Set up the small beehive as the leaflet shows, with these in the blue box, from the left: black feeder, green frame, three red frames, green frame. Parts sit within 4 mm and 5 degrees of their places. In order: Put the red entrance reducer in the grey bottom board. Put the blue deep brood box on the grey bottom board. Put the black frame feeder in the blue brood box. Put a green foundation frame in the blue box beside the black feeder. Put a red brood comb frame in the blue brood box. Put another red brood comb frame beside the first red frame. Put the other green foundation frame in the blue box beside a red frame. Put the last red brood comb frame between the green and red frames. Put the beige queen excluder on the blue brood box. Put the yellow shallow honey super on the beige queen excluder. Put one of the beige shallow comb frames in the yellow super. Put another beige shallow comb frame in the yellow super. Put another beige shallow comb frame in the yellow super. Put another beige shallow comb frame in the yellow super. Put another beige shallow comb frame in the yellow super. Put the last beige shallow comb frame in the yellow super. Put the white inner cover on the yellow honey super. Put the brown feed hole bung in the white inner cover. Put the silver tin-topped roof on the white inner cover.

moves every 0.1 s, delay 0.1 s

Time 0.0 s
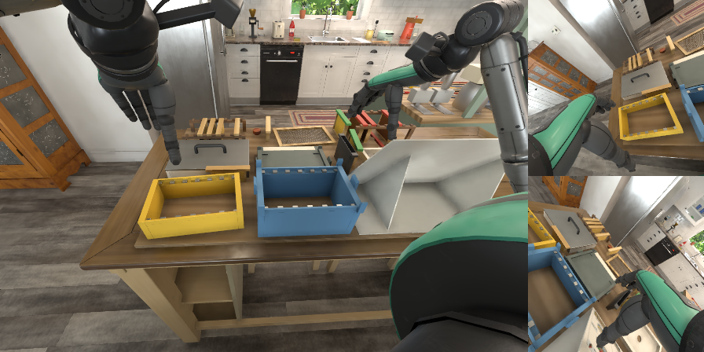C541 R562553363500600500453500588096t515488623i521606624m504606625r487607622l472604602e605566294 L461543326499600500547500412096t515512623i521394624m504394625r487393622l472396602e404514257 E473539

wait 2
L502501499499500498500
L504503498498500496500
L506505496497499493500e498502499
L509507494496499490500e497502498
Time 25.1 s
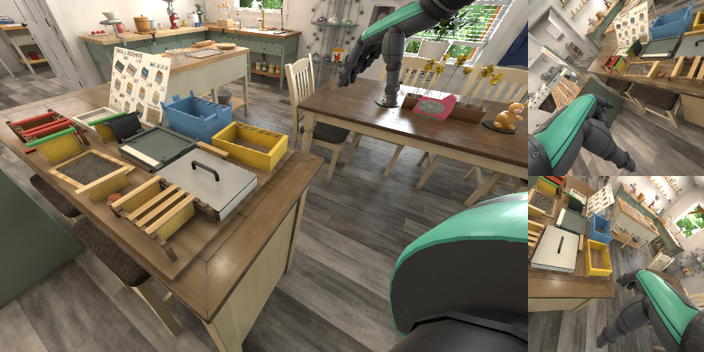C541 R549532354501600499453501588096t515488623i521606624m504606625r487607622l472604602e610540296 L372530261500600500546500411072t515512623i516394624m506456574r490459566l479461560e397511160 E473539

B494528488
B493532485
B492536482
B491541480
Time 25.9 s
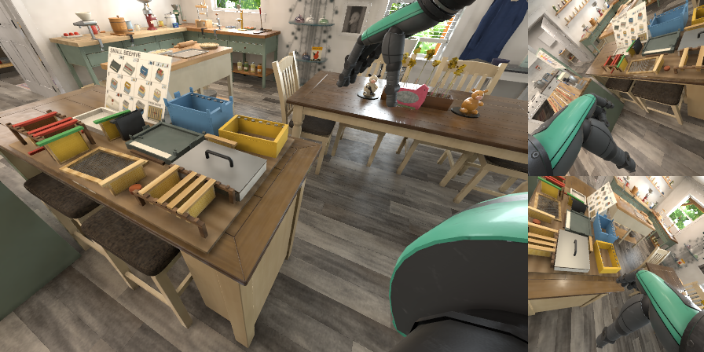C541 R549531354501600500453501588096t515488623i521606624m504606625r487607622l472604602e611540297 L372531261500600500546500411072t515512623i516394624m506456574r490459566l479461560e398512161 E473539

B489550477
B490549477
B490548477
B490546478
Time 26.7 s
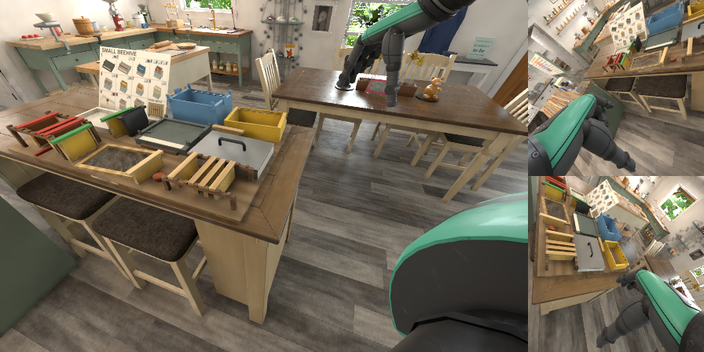C541 R549531354501600500453501588096t515488623i521606624m504606625r487607622l472604602e611540297 L372531261500600501546500411072t515512623i516394624m506456574r490459566l479461560e398512161 E473539

B495525488
B496519491
B497512494
B498506497
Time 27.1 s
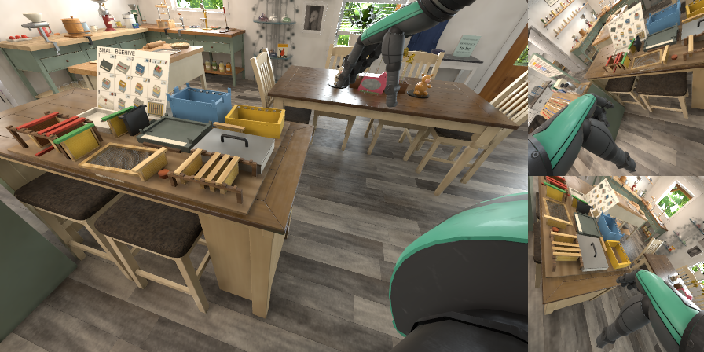C541 R549531354501600500453501588096t515488623i521606624m504606625r487607622l472604602e611540298 L372531261500600501546500411072t515512623i516394624m506456574r490459566l479461560e399512162 E473539

hold
hold
hold
hold
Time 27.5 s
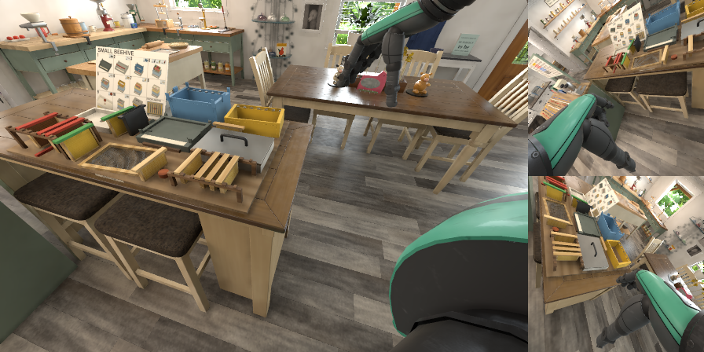C541 R549531354501600499453501588096t515488623i521606624m504606625r487607622l472604602e610540297 L372530261500600500546500411072t515512623i516394624m506456574r490459566l479461560e397511161 E473539

hold
hold
hold
hold
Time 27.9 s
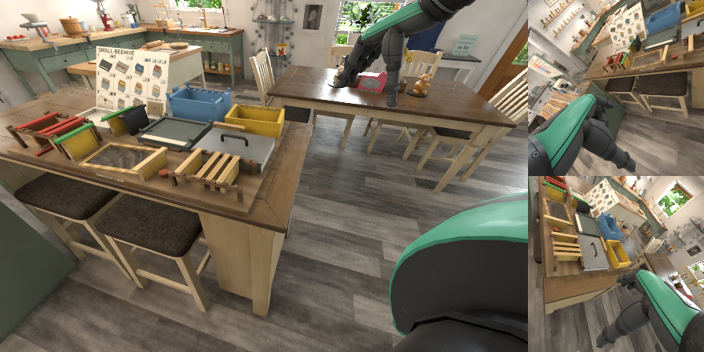C541 R549531354501600500453501588096t515488623i521606624m504606625r487607622l472604602e611540297 L372531261500600500546500411072t515512623i516394624m506456574r490459566l479461560e398512161 E473539

hold
B502502500
B506505501
B511509502
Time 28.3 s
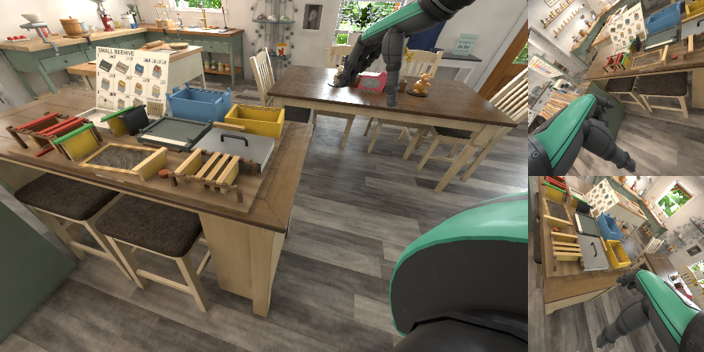C541 R549531354501600500453501588096t515488623i521606624m504606625r487607622l472604602e610540297 L372530261500600501546501411072t515512623i516394624m506456574r490459566l479461560e397512161 E473539

B515512502
B518515502
B522518503
B525522504
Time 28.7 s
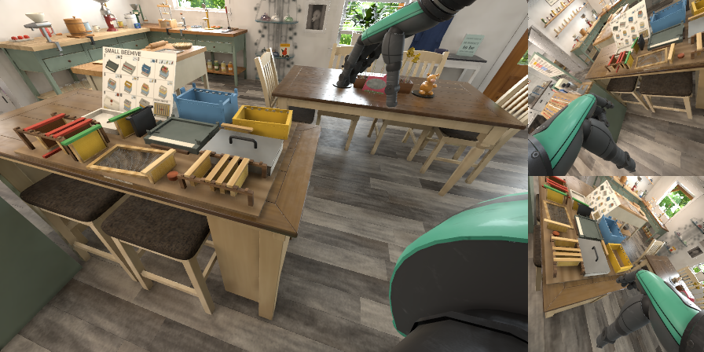C541 R549531354501600500453501588096t515488623i521606624m504606625r487607622l472604602e610540297 L372531261500600500546500411072t515512623i516394624m506456574r490459566l479461560e397512161 E473539

B529525505
B532527505
B535529505
B538532505
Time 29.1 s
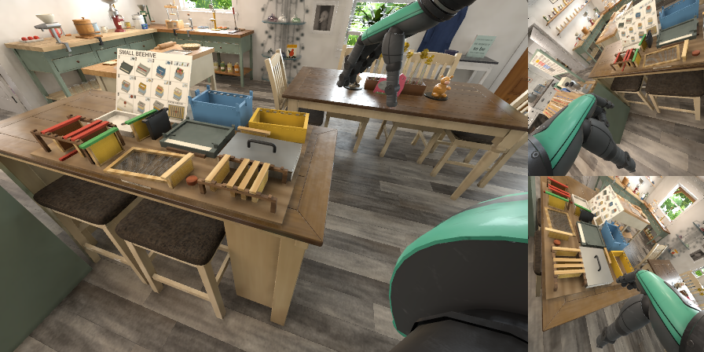C541 R549531354501600500453501588096t515488623i521606624m504606625r487607622l472604602e610540297 L372531261500600501546500411072t515512623i516394624m506456574r490459566l479461560e398512161 E473539

B541534506
B542535506
B544537507
B545538507
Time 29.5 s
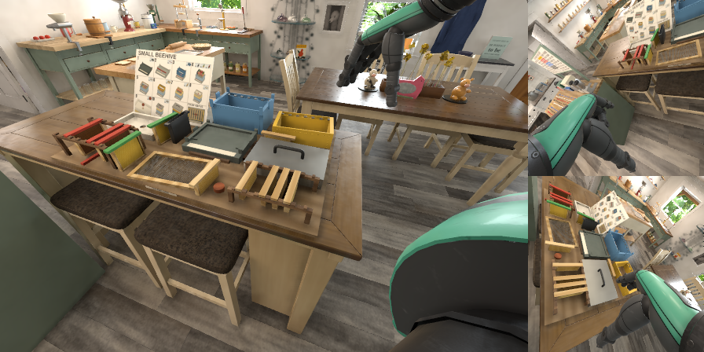C541 R549531354501600500453501588096t515488623i521606624m504606625r487607622l472604602e610540297 L372531261500600500546500411072t515512623i516394624m506456574r490459566l479461560e397512161 E473539

B546539507
B547540507
B548540507
B547539507
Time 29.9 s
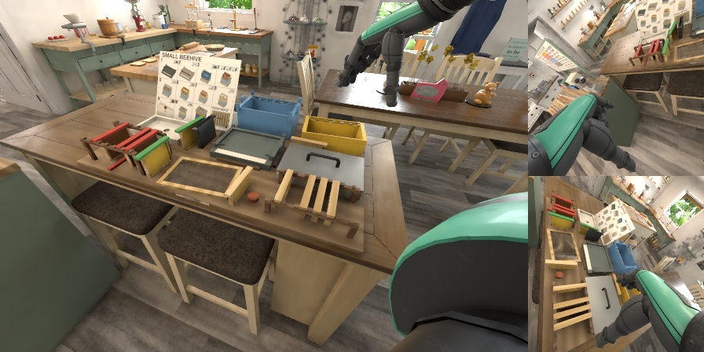C541 R549531354501600500453501588096t515488623i521606624m504606625r487607622l472604602e611540297 L372531261500600500546500411072t515512623i516394624m506456574r490459566l479461560e398512161 E473539

B547539507
B546539506
B545538506
B543537506
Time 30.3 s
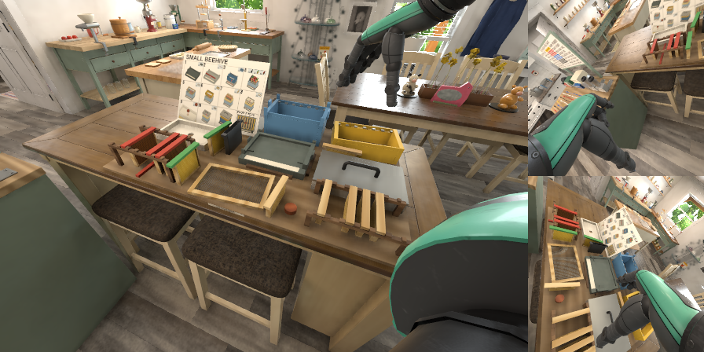C541 R549531354501600499453501588096t515488623i521606624m504606625r487607622l472604602e611540297 L372531261500600500546500411072t515512623i516394624m506456574r490459566l479461560e398511161 E473539

B541535506
B539533506
B537531506
B534529505
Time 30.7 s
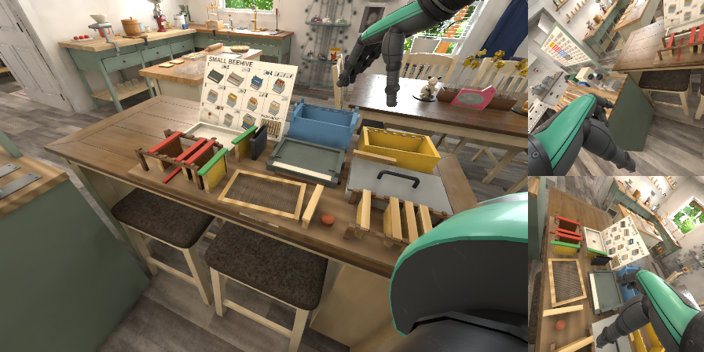C541 R549531354501600499453501588096t515488623i521606624m504606625r487607622l472604602e611540297 L372531261500600500546500411072t515512623i516394624m506456574r490459566l479461560e398511161 E473539

B531526504
B528523504
B525520504
B521517503
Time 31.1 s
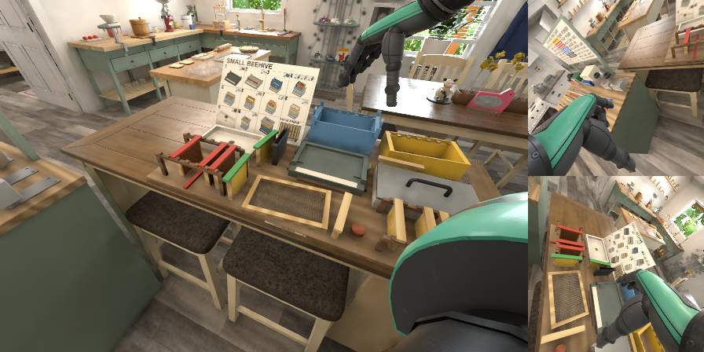C541 R549531354501600499453501588096t515488623i521606624m504606625r487607622l472604602e611540297 L372531261500600500546500411072t515512623i516394624m506456574r490459566l479461560e398511161 E473539

B517514502
B513511502
B509508502
hold
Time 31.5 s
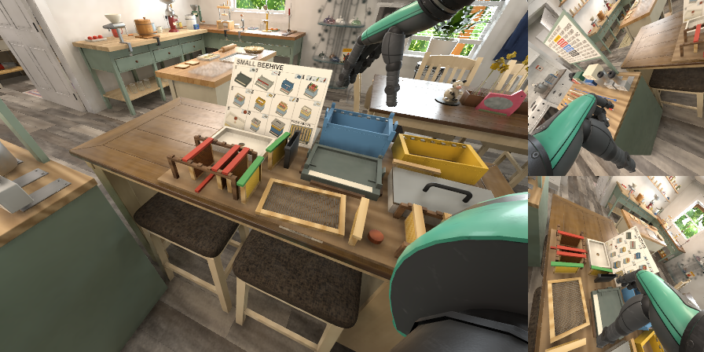C541 R549531354501600499453501588096t515488623i521606624m504606625r487607622l472604602e611540297 L372531261500600500546500411072t515512623i516394624m506456574r490459566l479461560e398511161 E473539

hold
hold
hold
hold
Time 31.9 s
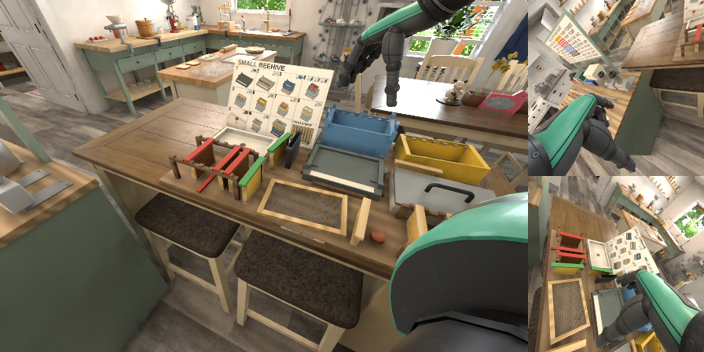C541 R549531354501600500453501588096t515488623i521606624m504606625r487607622l472604602e610540297 L372530261500600500546500411072t515512623i516394624m506456574r490459566l479461560e397512161 E473539

hold
hold
hold
hold
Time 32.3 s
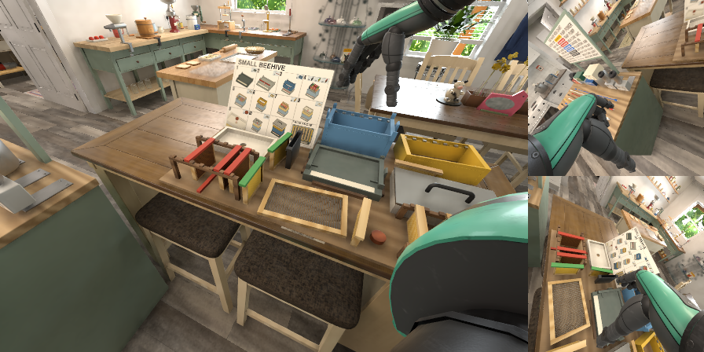C541 R549531354501600500453501588096t515488623i521606624m504606625r487607622l472604602e611540297 L372531261500600500546500411072t515512623i516394624m506456574r490459566l479461560e398511161 E473539

hold
Le493511503
Le487522506
L499500500e486524509
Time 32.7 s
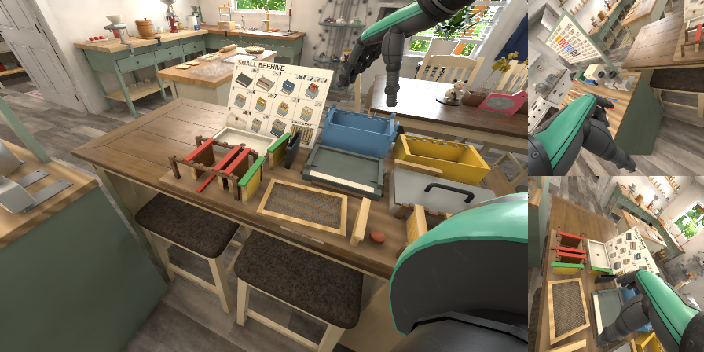C541 R549531354501600500453501588096t515488623i521606624m504606625r487607622l472604602e610540297 L372531261500600501546501411072t515512623i516394624m506456574r490459566l479461560e395516162 E473539

Le488521509
Le490518509
Le492514508
Le493514507
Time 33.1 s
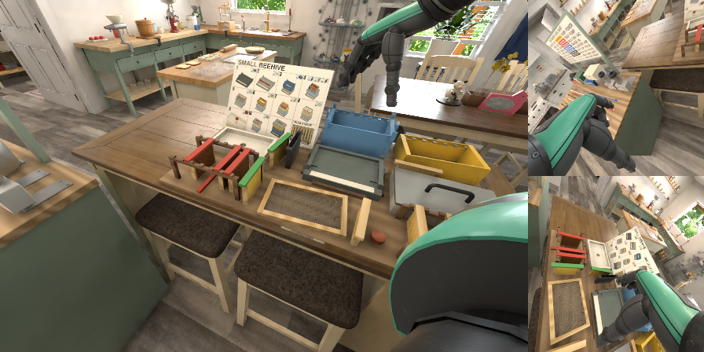C541 R549531354501600499453501588096t515488623i521606624m504606625r487607622l472604602e611540297 L372531261500600501546500411072t515512623i516394624m506456574r490459566l479461560e391524166 E473539

Le494511507
Le495509506
L501501502t500497501i499503501
L507505509501498500500t500491502i499508502
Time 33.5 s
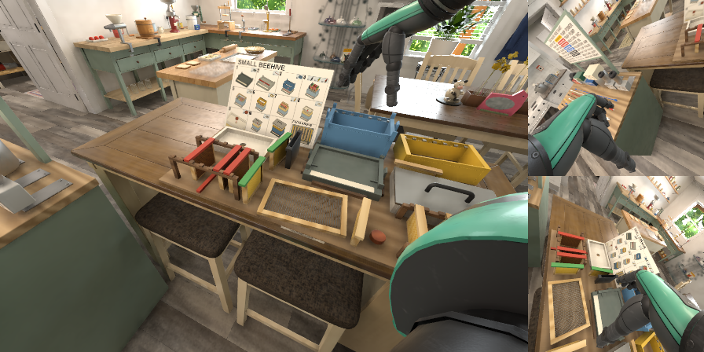C541 R549531354501600500453501588096t515488623i521606624m504606625r487607622l472604602e611540297 L372531261500600501546500411071t515512623i515395624m506456574r490459566l479461560e389528168 E473539

L515510519501496499500t500489501i499511501
L522514529502495498500t500488501i500512501
L527518536503494497500t500490500i500511500
L529520538503493497500t500489500i500511500
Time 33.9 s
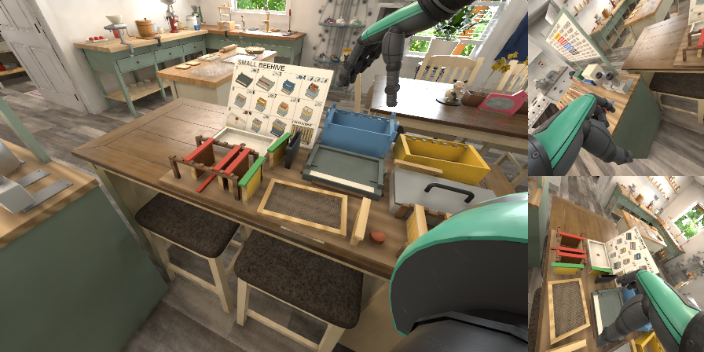C541 R549531354501600500453501588096t515488623i521606624m504606625r487607622l472604602e611540297 L381537273503600504553502415051t515498625i515409626m506456574r490459566l479461560e384530176 E473539

L529520538503493497500t500489500i500511500e486510536
L528519538503493497500t500490500i500510500e488509540
L528519538503492497500t500490500i500511500e491508542
L529520538503492497500t500491500i500512500
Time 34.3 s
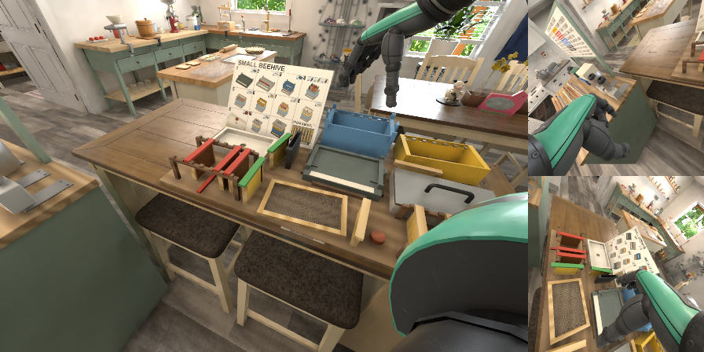C541 R549531354501600500453501588096t515488623i521606624m504606625r487607622l472604602e611540297 L393546290507599508562502422032t515486625i515422626m506456574r490459566l479461560e379534193 E473539

L529519538504493497500t500491500i500511500
L529520538504493498500t500491500i500507500
L529519538504493498500t501497499i501507499l500500499
L529520538503493497500t502483495i503519494m500500498r500500498l500499498
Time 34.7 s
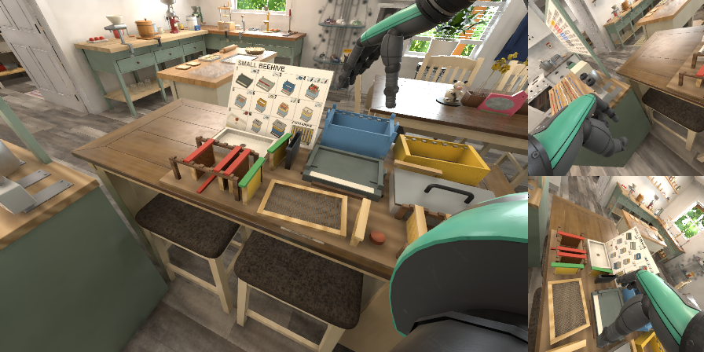C541 R549532354501600500453501588096t515488623i521606624m504606625r487607622l472604602e611540297 L405554307509599514570504429016t515476625i515433626m506456574r490459566l479461560e379540214 E473539

L529520538503493497500t500497500i500501500m500500501r500501500l500499500
L529520538503493497500t500491498i500507498m500500499r500500499l500500499e512509543
L529520537503493497500t501486496i502511496m500500497r500500497l500500498
L529520537504493497500t499503501i499494501m500500501r500500501l500500501
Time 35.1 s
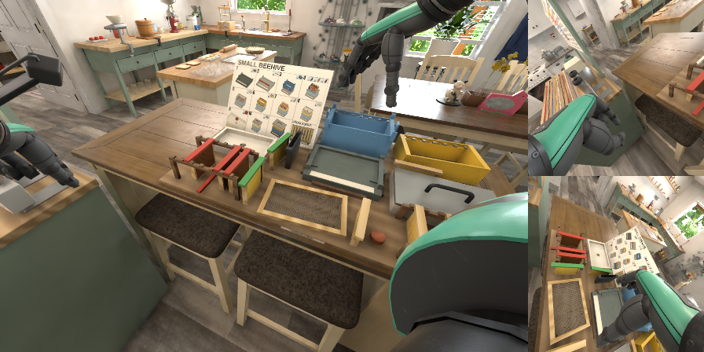C541 R549531354501600499453501588096t515488623i521606624m504606625r487607622l472604602e611540297 L418563324512598519577503437000t516465622i517445623m506456573r490460564l478461558e384544233 E473539

L530520538504493498500m500500502
L530521537503493498500m500500502r500500502l500500502
L530520537503493497500r500500501e525504534
L529520537503493497500e527501532
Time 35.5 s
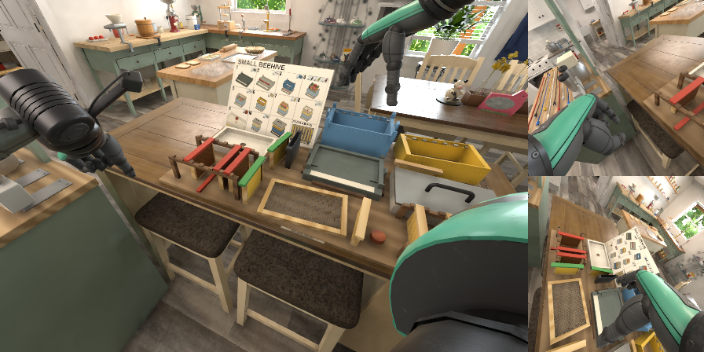C541 R549531354501600500453501588096t515488623i521606624m504606625r487607622l472604602e611540297 L431572341513596524584502445011t515472624i515435625m506456574r490460566l478461560e395548250 E473539

L528520537504493497500e530503531
L529521537504493497500l501500500e533506530
L528520536503493497500
L525517533503493497500
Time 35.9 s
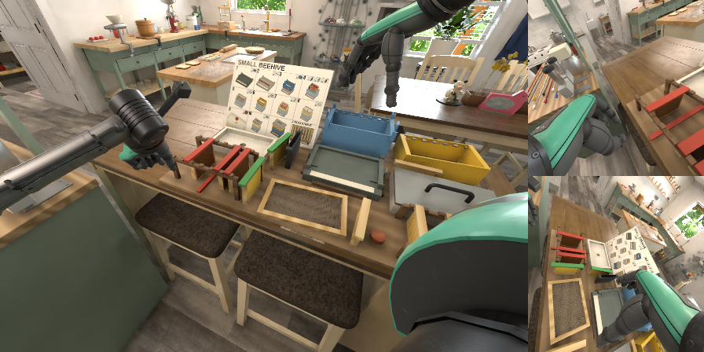C541 R549531354501600499453501588096t515488623i521606624m504606625r487607622l472604602e611540297 L443580357514594530589501455012t515473624i515434625m506456574r490460566l479461560e409550263 E473539

L521514528503494498500
L516511521502496498500
L511508514502497498500
L505504507
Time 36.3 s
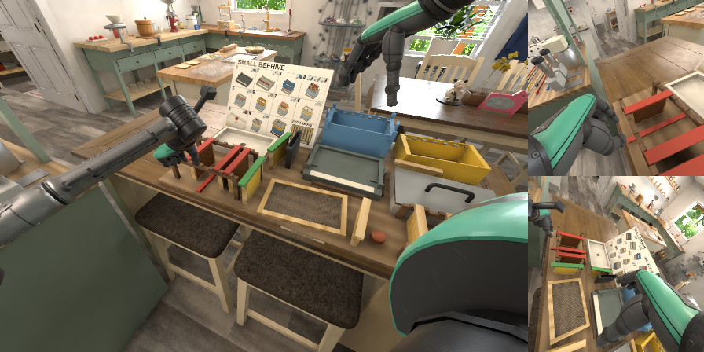C541 R549531354501600500453501588096t515488623i521606624m504606625r487607622l472604602e611540297 L451585367514593534592500461012t515473624i515434625m506456574r490460566l479461560e421551270 E473539

hold
L498500500
hold
hold
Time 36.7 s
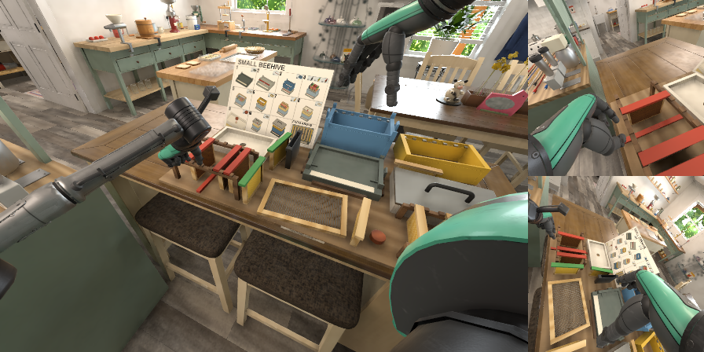C541 R549531354501600500453501588096t515488623i521606624m504606625r487607622l472604602e611540297 L451586368515593534592500461012t515473624i515434625m506456574r490460566l479461560e421551270 E473539

hold
L498509501
L496518503500501501500
L496522502
L498523500e500507497
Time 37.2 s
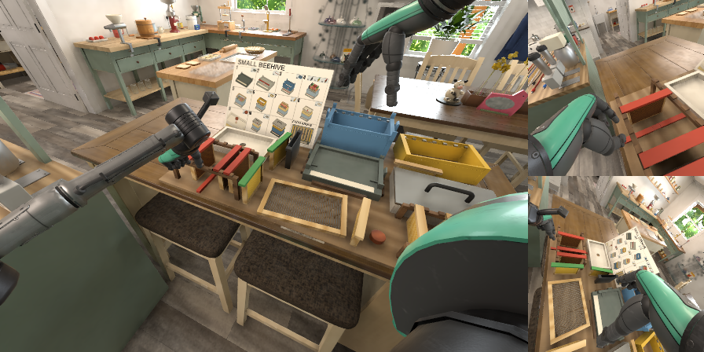C541 R549531354501600500453501588096t515488623i521606624m504606625r487607622l472604602e611540297 L450591369514593534592501461012t515473624i515434625m506456574r490460566l479461560e422554269 E473539

L500524500e500506497
L501524500
L501524499
L500523500
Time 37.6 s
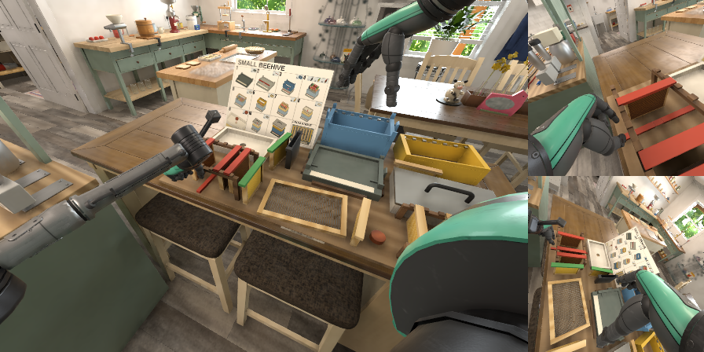C541 R549531354501600499453501588096t515488623i521606624m504606625r487607622l472604602e611540297 L450602369514593534592501460012t515473624i515434625m506456574r490460566l479461560e422558269 E473539

L500524500
L500523499
L500519499
L500515500
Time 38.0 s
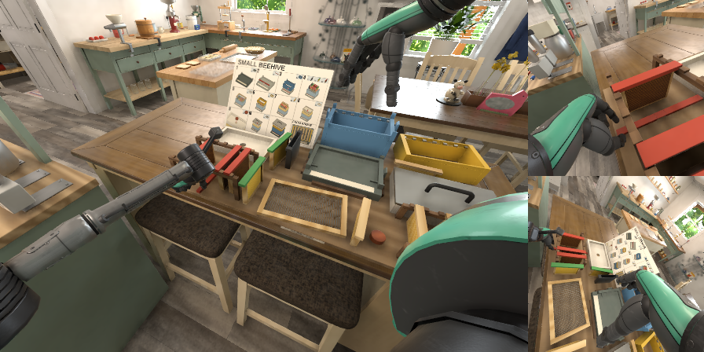C541 R549531354501600500453501588096t515488623i521606624m504606625r487607622l472604602e611540297 L450612369514593534592501460012t515473624i515434625m506456574r490460566l479461560e424562268 E473539

L500508500
hold
hold
hold
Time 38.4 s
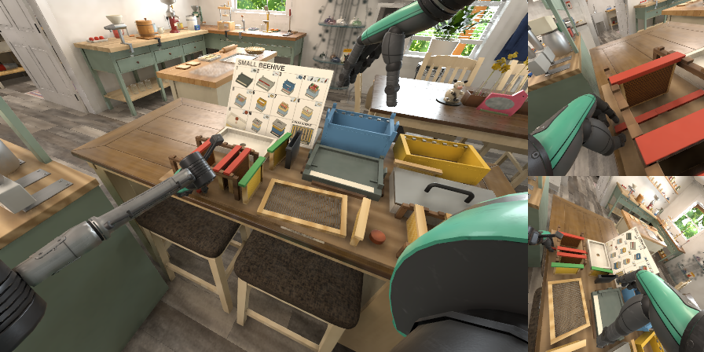C541 R549531354501600500453501588096t515488623i521606624m504606625r487607622l472604602e611540297 L450614369514593534592501460012t515472624i515434625m506456574r490460566l479461560e425563268 E473539

Lt500496500i500504500
hold
Li500505500
L499502500500500500500t500495500i501505500
Lt500495500i501505500
Lt500494500
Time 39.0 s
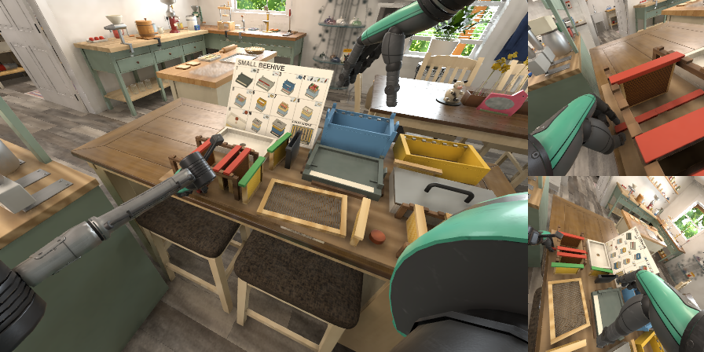C541 R549531354501600500453501588096t515488623i521606624m504606625r487607622l472604602e610540297 L450614369514593535592501460007t515470625i516440625m506456574r490460566l479461560e424563268 E473539

L499503501t500497499i500501500
Lt500491498i500506499m500500499r500500499l500500499
Lt501489497i501507498m500500497r500500497l500500497
hold
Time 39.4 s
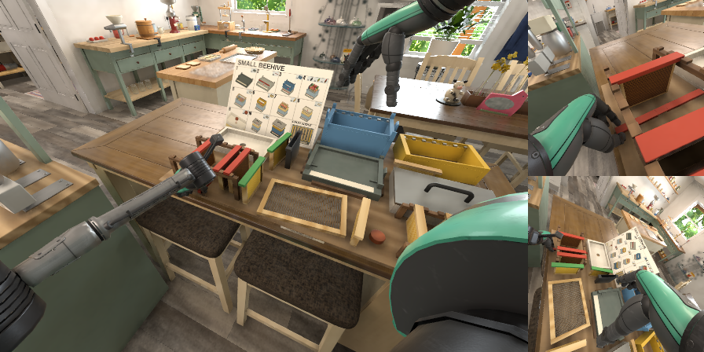C541 R549531354501600500453501588096t515488623i521606624m504606625r487607622l472604602e610540297 L450614369515593535592500460005t515469625i516443625m506456573r490460566l479461559e425563268 E473539

Lt501489497i501506498m500500497r500500497
Lm500500497r500500497l501500498
Lm500500497l501500498
Lm500500497r500500497l500500498
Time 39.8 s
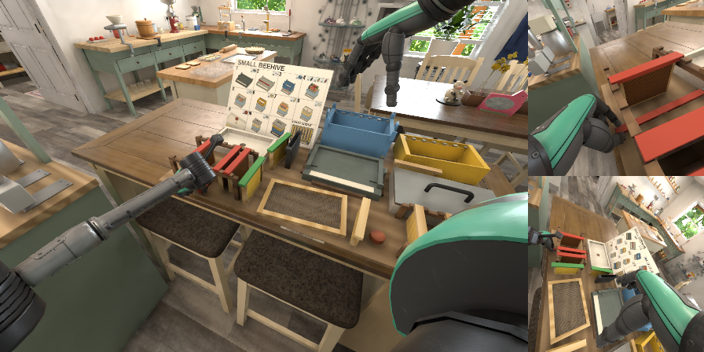C541 R549531354501600500453501588096t515488623i521606624m504606625r487607622l472604602e610540297 L450614369515593534592500460004t515469625i516444625m506456569r490460562l479461556e425563268 E473539

Lm500500497r500500497l500500498
L497502498
L494502493m500500497r499499498l500499498
L493502488
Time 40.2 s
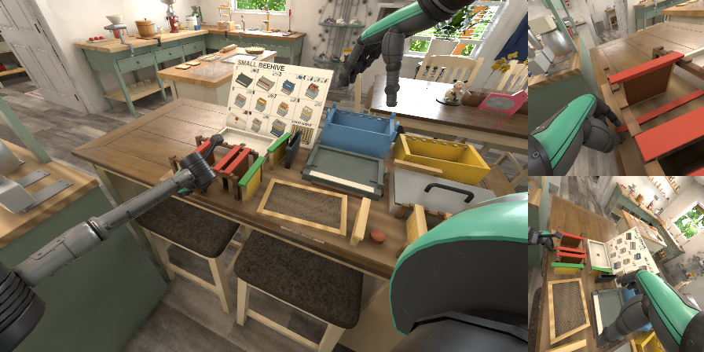C541 R549531354501600500453501588096t515488623i521606624m504606625r487607622l472604602e610540297 L450614368515593535592500460003t516468625i516443625m506456566r491460559l479460554e423563267 E473539

L492501485e483500492
L492501483
L492500484t499491498r500498499l500499499
L493500485
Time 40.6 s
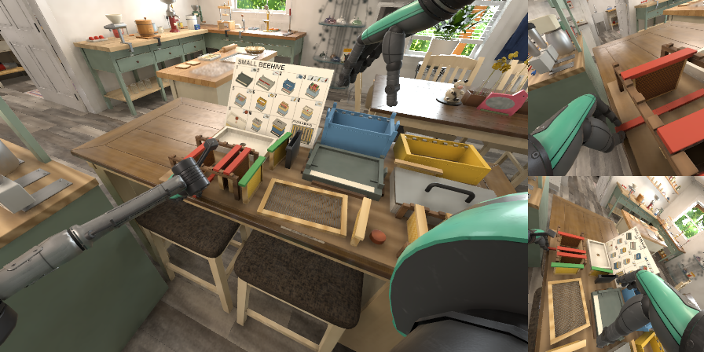C541 R549531354501600499453501588096t515488623i521606624m504606625r487607622l472604602e611539297 L447614362514593535592501460003t515467624i516443626m506456565r490460558l478459553e416564263 E473539

L494500485t500493498i501506498
L494500485t501495499i501505499m500500501r500500501l501500501
L493500484m500500502r500500502l501501502
L493500486i501506498
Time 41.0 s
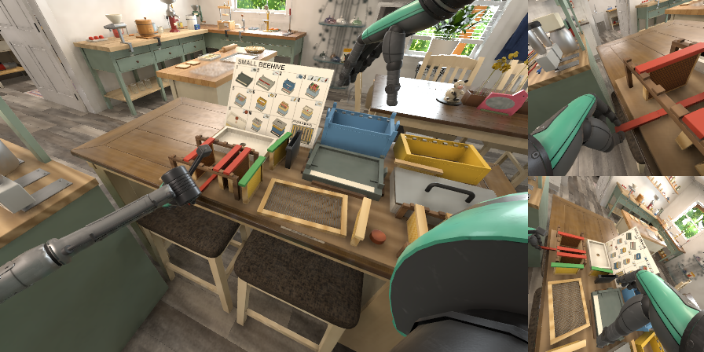C541 R549531354501600499453501588096t515488623i521606624m504606625r487607622l472604602e611539297 L444614355514593535592501460003t515467625i516442626m506456565r490458558l478459552e410565258 E473539

L495501489m500500502r500500502
L497501493
L499500497
hold
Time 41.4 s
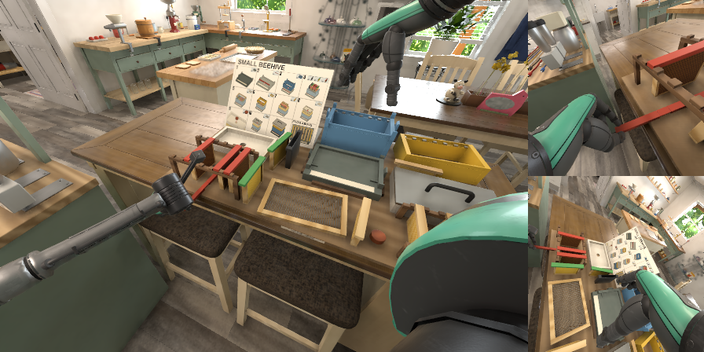C541 R549531354501600500453501588096t515488623i521606624m504606625r487607622l472604602e611539297 L442615351514593534592501460003t515468625i516443626m506456567r490458560l479459554e408565256 E473539

hold
Lt500496499i500504499l500500501
Lt500499500i500501500l500500501
Lt500501500i500499500l500500499
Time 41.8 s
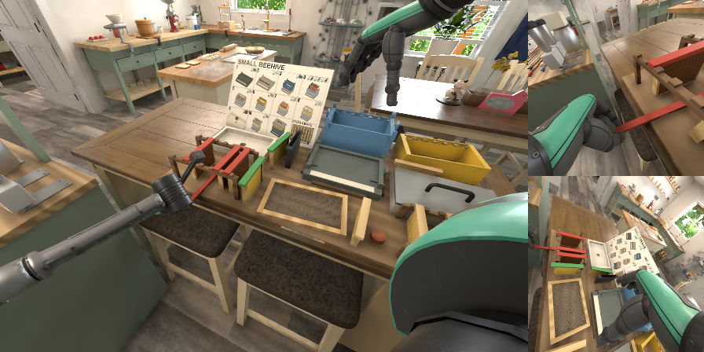C541 R549531354501600500453501588096t515488623i521606624m504606625r487607622l472604602e611539297 L443615351514593534592500460004t515468625i516442626m506456567r490458560l478460555e408565256 E473539

Lt500502500i500499500l500500499
Lt500502500i500498500
Lt500502500i500497500
Lt500505500i499494500m500500501r500500501l501500501
Lt500502500m500500502r500500502l500500502
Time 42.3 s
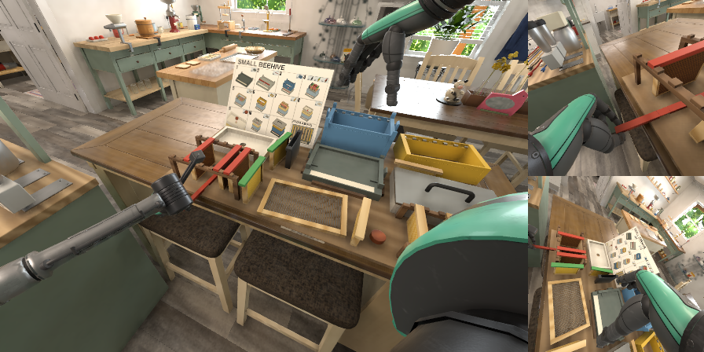C541 R549531354501600500453501588096t515488623i521606624m504606625r487607622l472604602e611539297 L443615351514593534592500460008t514471625i516440626m506456567r490458560l478460554e408565256 E473539

Lm500499503l500500503
Lm500499503r500500502l500500503
Lm500500502r500500502
Lt501499499m500500502r500500502l500500502
